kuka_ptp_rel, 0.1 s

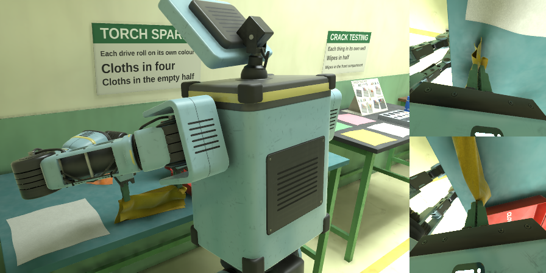R joints 100 4 -110 102 -90 77 16, 323 17 97, -2 -13 -99, 99 -14 0, 2. L joints 73 54 -80 120 -104 81 146, 359 213 93, -1 -13 -99, 99 -14 0, 4. Torso joints 517. Base. Camera -565 664 665, 72 -62 -32, -64 -76 4

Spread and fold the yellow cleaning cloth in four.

R: PTP_REL {A1 -0.30, A2 0.12, A3 -0.21, A4 -0.82, A5 -0.17, A6 -0.17, A7 -0.85}
R: GRIP(3.3)
L: PTP_REL {A1 -0.28, A2 -0.41, A3 -0.15, A4 -0.84, A5 -0.31, A6 -0.32, A7 -0.41}
L: GRIP(4.1)
